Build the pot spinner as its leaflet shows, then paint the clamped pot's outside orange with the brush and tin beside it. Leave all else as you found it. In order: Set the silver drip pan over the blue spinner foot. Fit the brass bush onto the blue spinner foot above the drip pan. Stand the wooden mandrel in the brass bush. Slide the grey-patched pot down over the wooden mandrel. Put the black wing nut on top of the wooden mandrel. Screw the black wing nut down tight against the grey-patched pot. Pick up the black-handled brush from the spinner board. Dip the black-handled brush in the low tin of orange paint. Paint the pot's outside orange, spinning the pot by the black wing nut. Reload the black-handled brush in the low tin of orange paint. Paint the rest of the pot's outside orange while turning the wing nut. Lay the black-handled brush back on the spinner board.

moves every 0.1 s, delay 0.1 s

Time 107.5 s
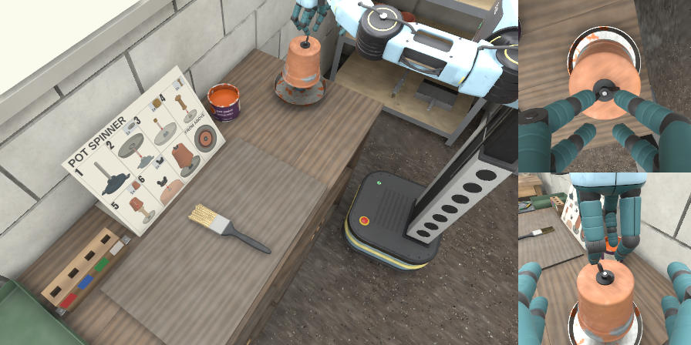C557 R558660500417537459455500590112t519434631i519566631m481566631r481434631e673649554 L540662491501600500570499571016t519516631i519484631m481484631r481516631e571619421

L501499498500428500500
L501499498500428500500
L501500499500428500500
Re500500500 L501500499500429500500e502505504
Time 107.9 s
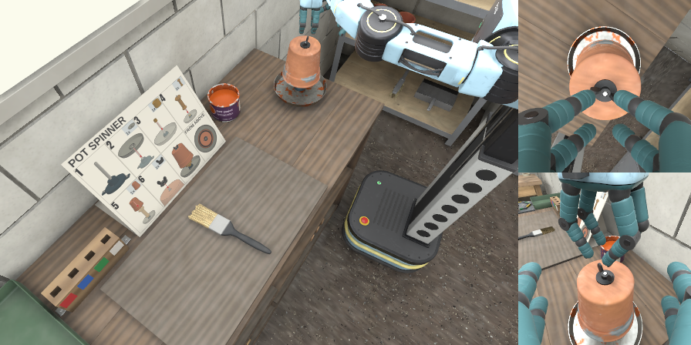C557 R558660500417537459455500590112t519434631i519566631m481566631r481434631e673649554 L540662491500600501496499600016t519516631i519484631m481484631r481516631e571620421

L501500499500429500500
L501499498499428500500
L501499498499432500500
L502499498500451500500
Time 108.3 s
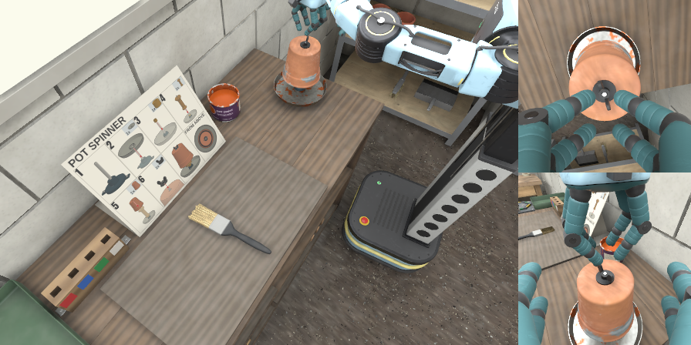C557 R558660500417537459455500590112t519434631i519566631m481566631r481434631e673649554 L540662491500600500424500565016t519516631i519484631m481484631r481516631e571621421

L502500498500473500500
hold
hold
hold
